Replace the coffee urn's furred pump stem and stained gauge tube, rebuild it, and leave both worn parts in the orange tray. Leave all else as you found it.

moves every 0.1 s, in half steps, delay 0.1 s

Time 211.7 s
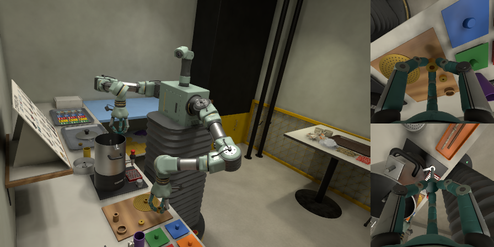C521 R425633550500600499590500543023t500480647i517509647m483510647e382583606 L496686465500600500565500424019t500516646i515491646m484490646e564609465

R500506504500656500500t500500499m498499500 Lt499489495
R500508504500656500500t500501499 Lt499489495
R500508504500658500500i500502500 Lt499489495
R500506502500658500500 Lt499489495
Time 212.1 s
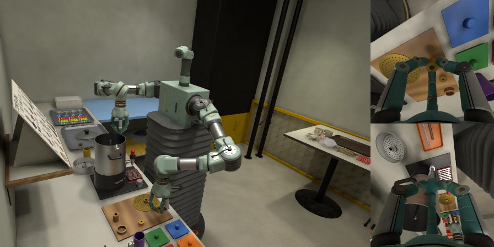C521 R425633550499600499592500460023t500480647i516509647m482509647e383591604 L496686465500600500565500424019t500516646i515491646m484490646e564609465

R500506502500658500500m500499500 Lt499489495
R500506502500652500500 Lt499489495
R500506504502638500500 Lt499489495
R500502504500612500500 Lt499489495
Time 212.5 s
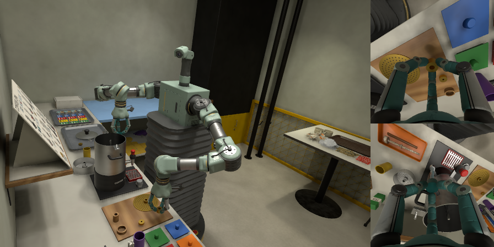C521 R425633550499600500530500405023t500480646i517510646m482509647e384597602 L496686465500600500565500424019t500516646i515491646m484490646e564609465

R500492504500572500500 Lt499489495
R500488504500524500500t500501500m501499501 Lt499489495
R500488504500470500500 Lt499489495
R500490504500424500500m502500500e496480502 Lt499489495
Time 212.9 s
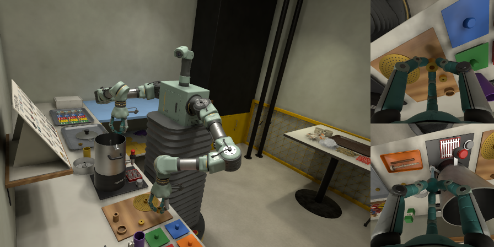C521 R425632550499600500493500400023t500481646i517511647m482509647e385598601 L495686465500600500565500424019t500516646i515491646m484490646e564609465

R500494504500386500500i500499500e493462509 Lt499489495
R500496504500364500500 Lt499489495
R500496502500352500500 Lt499489495
R500498502500348500500 Lt499489495
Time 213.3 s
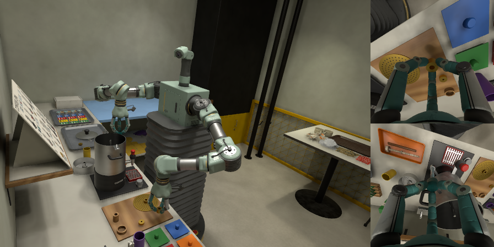C521 R425632550499600500552501415022t500481646i517510647m484509647e383592603 L496686465500600500565500424019t500516646i515491646m484490646e564609465

R500498502500346500500 Lt499489495
R500498504500346498500 Lt499489495
R500498504500346498500 Lt499489495
R500498504500346500500 Lt499489495
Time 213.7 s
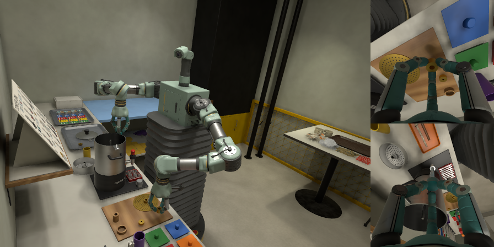C521 R425632550500600500599500483022t500481646i517510647m484509647e382584605 L496686465500600500565500424019t500516646i515491646m484490646e564609465

R500496504500346500500 Lt499489495
R502496504500346500500 Lt499489495
R502496502500346500500 Lt499489495
R500498502500346500500 Lt499489495
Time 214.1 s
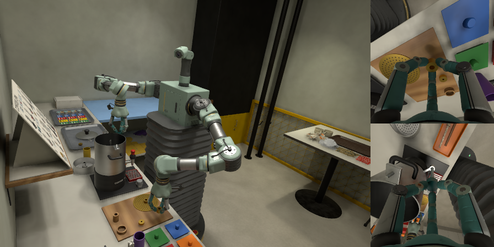C521 R425632550500600500577500564022t500481646i517510647m484509647e383577606 L496686465500600500565500424019t500516646i515491646m484490646e564609465

R500498502500346500500 Lt499489495
R500498504500346498500 Lt499489495
R500498504500346498500 Lt499489495
R500498504500346498500 Lt499489495
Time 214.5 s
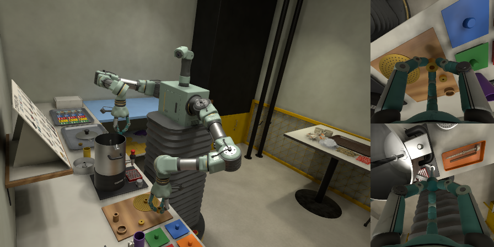C521 R425632550500600500502500600022t500481646i517510647m484509647e383571607 L496686465500600500565500424019t500516646i515491646m484490646e564609465

R500498502498346500500 Lt499489495
R500498502498346500500 Lt499489495
R500498504500344500500 Lt499489495
R500496504500344500500 Lt499489495
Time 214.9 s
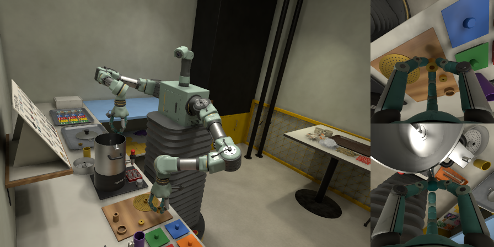C521 R425632550500600500426500567022t500481646i517510647m484509647e384565607 L496686465500600500565500424019t500516646i515491646m484490646e564609465

R500496504500346500500 Lt499489495
R500498502500346500500 Lt499489495
R500498504500346500500 Lt499489495
R500498502500346500500 Lt499489495
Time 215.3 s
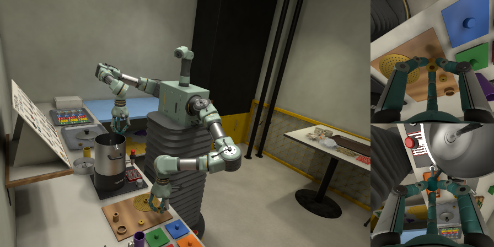C521 R425632550500600501401500487022t500481646i517510647m484509647e386561607 L496686465500600500565500424019t500516646i515491646m484490646e564609465

R500498504500346498500 Lt499489495
R500498502500350498500 Lt499489495
R500498504500364500500 Lt499489495
R500498504500390500500 Lt499489495
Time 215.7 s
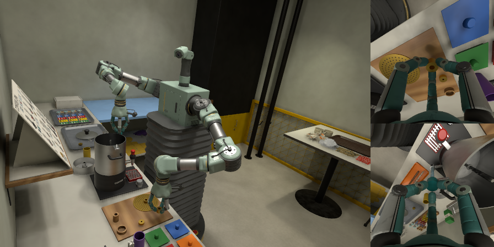C521 R425632550500600501444501417022t500481646i517510647m484509647e387557607 L496686465500600500565500424019t500516646i515491646m484490646e564609465

R502498504500430500500 Lt499489495
Lt499489495
R502498502500488500500 Lt499489495
Lt499489495
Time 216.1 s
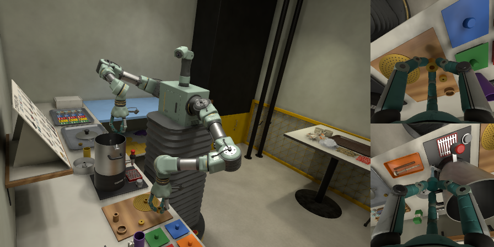C521 R425632550500600501480501402022t500481646i517510647m484509647e387556607 L496686465500600500565500424019t500516646i515491646m484490646e564609465

Lt499489495
Lt499489495
R500502504 Lt499489495
R498506504 Lt499489495
R498510504 Lt499489495
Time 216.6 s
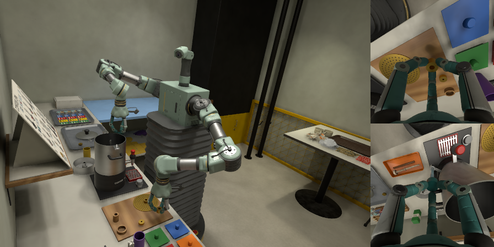C521 R425632550500600501481501402022t500481646i517510647m484509647e387556607 L496686465500600500565500424019t500516646i515491646m484490646e564609465

R500510504500502500500 Lt499489495
R500508504500526500500t500499500 Lt499489495
R500506504500560500500m499501500 Lt499489494
R500506504500600500500 Lt499489494
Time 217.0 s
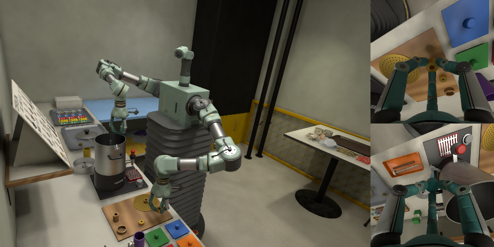C521 R425633550499600500475500403022t500481646i517510647m484509646e387557607 L496686465500600500565500424019t500516646i515491646m484490646e564609465

R500506504500628500500 Lt499489495
R500506504500646500500t500499501m498500501 Lt499489495
R500504504500654500500i499500500e488538499 Lt499489495
R500504504500656500500 Lt499489495
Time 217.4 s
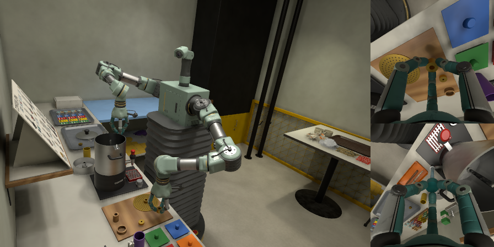C521 R425633550500600501419500441022t500481646i517510647m484510646e386560607 L496686465500600500565500424019t500516646i515491646m484490646e564609465

R500506504500656500500 Lt499489495
R500506504500656500500 Lt499489495
R500504504500656500500 Lt499489495
R500504504500656500500m498499501 Lt499489495
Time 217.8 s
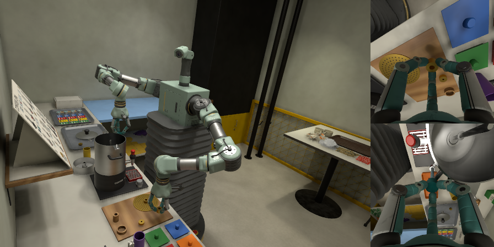C521 R425633550500600501403500522023t500481647i517509647m484510646e384566607 L496686465500600500565500424019t500516646i515491646m484490646e564609465

R500506504500656500500 Lt499489495
R500504504500656500500 Lt499489495
R500506504500656500500m498499501 Lt499489495
R500504504500658500500 Lt499489495
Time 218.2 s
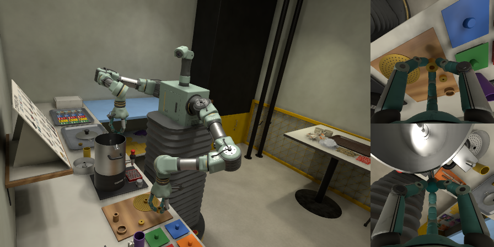C521 R425633550501600500453500588023t500480647i517509647m484510646e383571607 L496686465500600500565500424019t500516646i515491646m484490646e564609465

R500504504500658500500i499501499 Lt499489495
R500506504500656500500t500501500 Lt499489495
R500506504500656500500m497498501 Lt499489495
R500504504500656500500i499501500 Lt499489495
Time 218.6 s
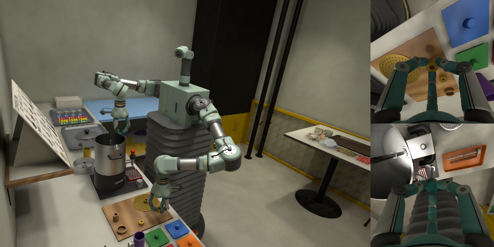C521 R425633550501600500537500593023t500481647i517510646m484510646e382577607 L496686465500600500565500424019t500516646i515491646m484490646e564609465

R500504504500656500500e499552492 Lt499489495
R500504504500656500500 Lt499489495
R502506502500656500500 Lt499489495
R502504502502658500500 Lt499489495
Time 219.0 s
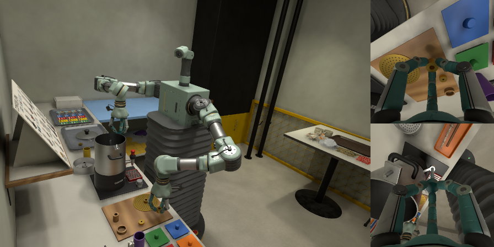C521 R425633550500600499594500533023t500481647i516510646m483510647e382584606 L496686465500600500565500424019t500516646i515491646m484490646e564609465

R500504502502658500500i499500500 Lt499489495
R500504502502656500500i499500501 Lt499489495
R500506502500656500500 Lt499489495
R500506504500656500500 Lt499489495
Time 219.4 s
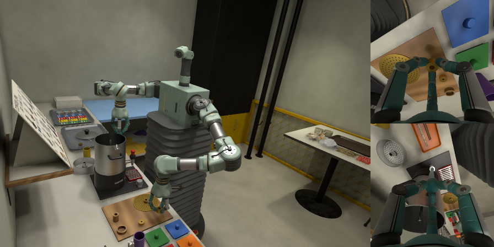C521 R425633550500600500587500450023t500481647i517510647m483510647e383591604 L496686465500600500565500424019t500516646i515491646m484490646e564609465

R500506504500656500500t500501499i499499500 Lt499489495
R500506504502646500500 Lt499489495
R500504502502630500500m499498501 Lt499489495
R500496502500592500500 Lt499489495
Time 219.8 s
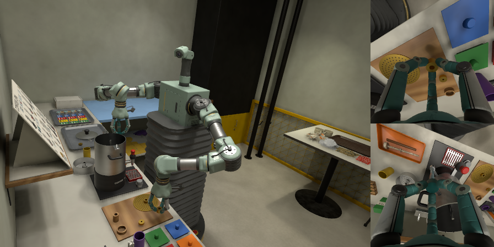C521 R425634550500600500521500402025t500480646i518507647m481511648e384597602 L496686465500600500565500424019t500516646i515491646m484490646e564609465

R500486502i497503500m502497500e504512494 Lt499489495
R498484502498496500500m503497499e502494496 Lt499489495
R500486502500450500500i496504499m504498498e496484502 Lt499490495m517511490
R500492504500406500500i499501499m503500498e496472502 Lt499490495
